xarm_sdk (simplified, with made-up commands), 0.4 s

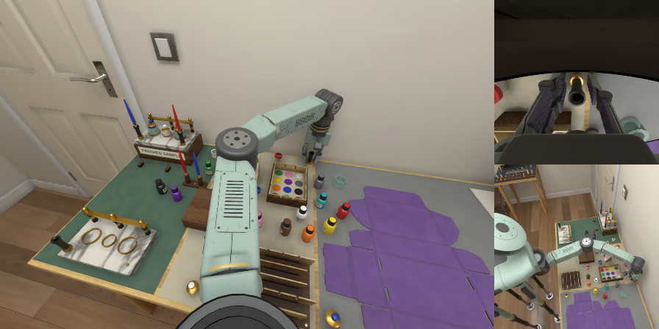R 808 -331 27, 8 -3 -100, -34 -94 0, 33. Base. Camera 239 -9 547, 73 -8 -68, -11 -99 0
arm.set_servo_cartesian([808.5, -331.3, 26.8, 180.0, -4.6, -20.0])
arm.set_gripper_position(233)
base.move(0.0, 0.0, 0.0)

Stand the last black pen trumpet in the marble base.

arm.set_servo_cartesian([808.3, -330.3, 26.2, 180.0, -4.6, -20.0])
arm.set_gripper_position(70)
base.move(0.0, 0.1, 0.0)
